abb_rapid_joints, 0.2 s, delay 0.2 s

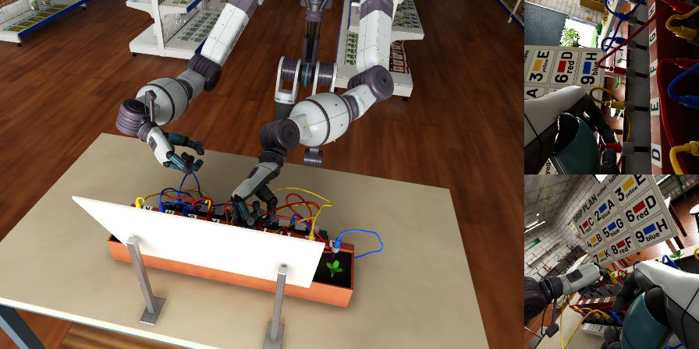R joints 48 20 -2 63 86 -78 7, 813 -209 183, -23 91 -34, 97 23 -5, 12, tips 24 35 133, 26 82 135, 9 54 92. L joints 67 7 -51 57 8 -45 -9, 991 -4 133, 56 40 -72, -68 72 -13, 1, tips 22 -40 132, 28 -66 135, 9 -56 79. Torso joints 552. Base. Camera 1589 101 861, -74 -13 -66, -21 98 4
T_ROB_R: MoveAbsJ [48.1,20.1,-1.7,63.2,85.8,-77.7,6.6], vmax, fine, tool0;
T_ROB_R: g_MoveTo 12.4;
T_ROB_R: Set_thumb [24.1,35.1,133.1];
T_ROB_R: Set_index [26.0,81.8,134.9];
T_ROB_R: Set_middle [8.9,54.1,92.5];
T_ROB_L: MoveAbsJ [66.8,7.0,-51.5,57.2,7.8,-44.8,-8.7], vmax, fine, tool0;
T_ROB_L: g_MoveTo 0.6;
T_ROB_L: Set_thumb [22.2,-40.0,132.2];
T_ROB_L: Set_index [27.8,-66.2,135.3];
T_ROB_L: Set_middle [8.7,-55.9,79.4];
Set_torso [552.2];
Set_base [0.0,0.0,0.0];

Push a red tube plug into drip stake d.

T_ROB_R: MoveAbsJ [48.6,20.0,-1.7,62.8,85.8,-77.7,6.5], vmax, fine, tool0;
T_ROB_R: g_MoveTo 12.6;
T_ROB_R: Set_thumb [24.4,34.7,132.6];
T_ROB_R: Set_index [26.0,81.8,134.8];
T_ROB_R: Set_middle [8.9,54.1,92.6];
T_ROB_L: MoveAbsJ [66.8,6.6,-51.5,55.8,7.2,-43.6,-8.5], vmax, fine, tool0;
T_ROB_L: g_MoveTo 0.0;
T_ROB_L: Set_thumb [26.1,-54.2,126.2];
T_ROB_L: Set_index [30.7,-51.4,126.7];
Set_torso [551.1];
Set_base [0.1,-0.1,0.0];
